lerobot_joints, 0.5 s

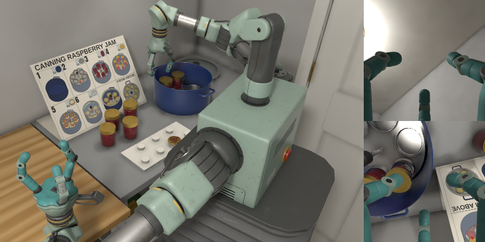R joints 88 48 -77 67 -137 121 122, 586 -408 167, 3 1 -100, 82 57 3, 69, tips 0 -42 147, 37 22 147, -36 21 146. L joints 39 77 -75 122 -1 149 -27, 301 391 394, 0 0 100, 11 -99 0, 72, tips 0 43 147, 38 -22 147, -39 -22 147. Torso joints 381. Base. Camera -213 763 926, 40 -71 -58, -85 -53 6
{"right_j1.pos": 87.8, "right_j2.pos": 48.3, "right_j3.pos": -77.2, "right_j4.pos": 67.3, "right_j5.pos": -136.9, "right_j6.pos": 120.7, "right_j7.pos": 122.0, "right_grip.pos": 48, "right_thumb_x.pos": 0.0, "right_thumb_y.pos": -41.9, "right_thumb_z.pos": 146.5, "right_index_x.pos": 37.0, "right_index_y.pos": 21.7, "right_index_z.pos": 146.9, "right_middle_x.pos": -36.4, "right_middle_y.pos": 20.8, "right_middle_z.pos": 146.1, "left_j1.pos": 38.8, "left_j2.pos": 76.5, "left_j3.pos": -75.1, "left_j4.pos": 121.8, "left_j5.pos": -1.2, "left_j6.pos": 149.3, "left_j7.pos": -27.4, "left_grip.pos": 50, "left_thumb_x.pos": 0.0, "left_thumb_y.pos": 43.4, "left_thumb_z.pos": 146.6, "left_index_x.pos": 37.6, "left_index_y.pos": -22.3, "left_index_z.pos": 146.9, "left_middle_x.pos": -38.5, "left_middle_y.pos": -21.9, "left_middle_z.pos": 146.7, "t1.pos": 381.4, "forward.pos": 0.0, "left.pos": 0.0, "turn_left.pos": 0.0}

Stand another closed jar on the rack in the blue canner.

{"right_j1.pos": 85.5, "right_j2.pos": 36.3, "right_j3.pos": -81.0, "right_j4.pos": 73.1, "right_j5.pos": -134.1, "right_j6.pos": 115.8, "right_j7.pos": 105.9, "right_grip.pos": 48, "right_thumb_x.pos": 0.0, "right_thumb_y.pos": -42.2, "right_thumb_z.pos": 146.5, "right_index_x.pos": 36.6, "right_index_y.pos": 21.3, "right_index_z.pos": 146.8, "right_middle_x.pos": -36.7, "right_middle_y.pos": 20.9, "right_middle_z.pos": 146.1, "left_j1.pos": 38.8, "left_j2.pos": 76.6, "left_j3.pos": -75.1, "left_j4.pos": 121.9, "left_j5.pos": -1.2, "left_j6.pos": 149.3, "left_j7.pos": -27.5, "left_grip.pos": 51, "left_thumb_x.pos": 0.0, "left_thumb_y.pos": 42.9, "left_thumb_z.pos": 146.6, "left_index_x.pos": 37.6, "left_index_y.pos": -22.2, "left_index_z.pos": 147.0, "left_middle_x.pos": -37.9, "left_middle_y.pos": -22.3, "left_middle_z.pos": 146.6, "t1.pos": 381.3, "forward.pos": 0.1, "left.pos": 0.1, "turn_left.pos": 0.0}
